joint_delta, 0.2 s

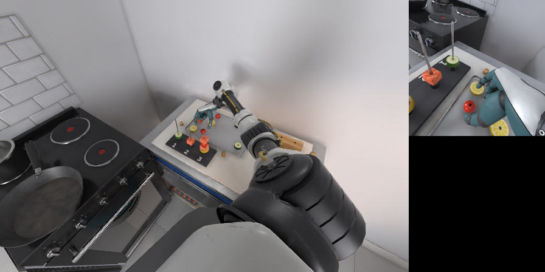R joints 29 42 61 76 -83 -37, 483 -444 79, -17 35 -92, 90 43 0, 40, tips 15 9 125, 15 84 126, 6 44 74, -10 40 66, -22 39 59. Torso joints 451. Base. Head -43 50. Camera 48 -59 688, 47 -43 -77, -68 -73 0

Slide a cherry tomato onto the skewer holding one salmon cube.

R504504487502498490500t500500500i500501500m500500500r500500500l501500500 B500500500
